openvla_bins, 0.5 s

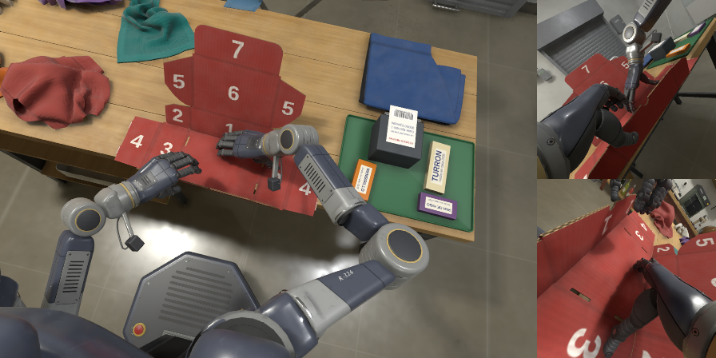R -57 -51 895, -4 23 97, -97 -24 2, 96, tips 19 -35 107, 20 126 109, 3 127 109, -12 128 107, -30 122 87. L -201 2 781, 34 -2 94, -69 68 26, 58, tips 13 -11 124, 21 -84 125, 4 -84 125, -12 -85 122, -27 -87 109. Base. Camera 1610, 5 -32 -95

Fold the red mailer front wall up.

128 128 128 128 128 128 255 128 128 128 128 128 128 128 128 128 128 128 128 128 128 128 128 130 128 129 128 128 159 128 128 128 128 128 128 128 128 128 128 128 128 128 128 128 128 128 128
